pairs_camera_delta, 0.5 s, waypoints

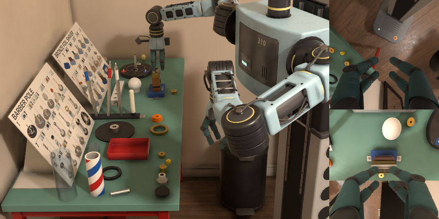R -27 -190 2024, 5 88 47, 4 -47 88, 22, tips 18 -19 131, 19 19 131, -19 19 131, -19 -19 131. L 166 91 1411, 5 88 47, 75 28 -60, 22, tips 19 19 131, 19 -20 131, -19 -19 131, -19 19 131. Base. Camera 906, -5 -88 -47

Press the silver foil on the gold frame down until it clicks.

R: position x=+2 y=+11 z=+5 rotation rx=+0.0 ry=+0.0 rz=-0.1 grip=+1 thumb thumb_x=+0 thumb_y=+0 thumb_z=+0 index index_x=+0 index_y=-1 index_z=+1 middle middle_x=+0 middle_y=+0 middle_z=+0 ring ring_x=+0 ring_y=+0 ring_z=+0 | L: position x=+1 y=+0 z=-1 grip=+1 thumb thumb_x=+0 thumb_y=+1 thumb_z=+0 index index_x=+0 index_y=+0 index_z=+0 middle middle_x=+0 middle_y=+0 middle_z=+0 ring ring_x=+0 ring_y=-1 ring_z=+0 | base forward=+0 left=+0 turn_left=+0.0
